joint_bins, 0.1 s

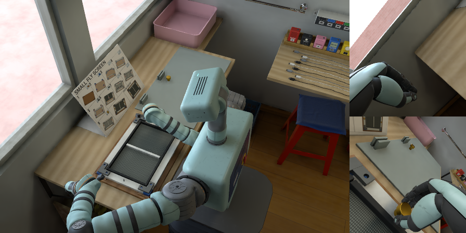R joints 16 -1 -1 109 25 -157 142, 403 -298 58, 0 -1 -100, 2 -100 1, 23, tips 13 21 104, 18 57 106, 3 57 105. L joints 81 71 -98 113 49 -57 105, 518 251 126, 9 0 -100, -100 1 -9, 0, tips 12 -35 104, 18 -42 105, 4 -41 105. Torso joints 288. Base. Camera -140 699 1384, 28 -60 -75, -91 -42 0

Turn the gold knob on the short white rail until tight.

121 145 115 139 140 140 109 83 128 128 128 128 130 128 128 129 128 128 128 128 128 128 128 128 0 128 128 128 128 128 128 128 128 128 128 128 128 128
